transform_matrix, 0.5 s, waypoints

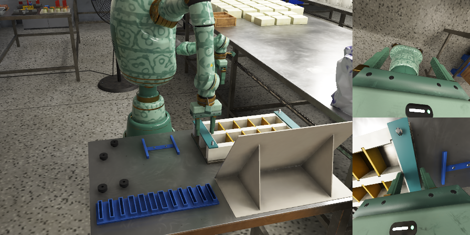R 122 -606 880, 1 -1 -100, -100 0 -1, 47. L 411 13 836, 0 0 -100, 0 -100 0, 110. Base. Camera -263 -1676 1545, 22 86 -47, 97 -24 1
right matrix: 0.001 -1.000 0.008 0.122 -1.000 -0.001 -0.015 -0.606 0.015 -0.008 -1.000 0.880; gripper: 0.047
left matrix: 1.000 0.001 -0.001 0.411 0.001 -1.000 0.000 0.013 -0.001 0.000 -1.000 0.836; gripper: 0.110
base: 0.000 0.000 0.000

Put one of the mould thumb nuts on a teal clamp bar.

right matrix: 0.058 -0.998 0.009 0.103 -0.998 -0.058 -0.015 -0.582 0.015 -0.008 -1.000 0.912; gripper: 0.044
left matrix: 1.000 0.001 -0.001 0.412 0.001 -1.000 0.000 0.013 -0.001 0.000 -1.000 0.836
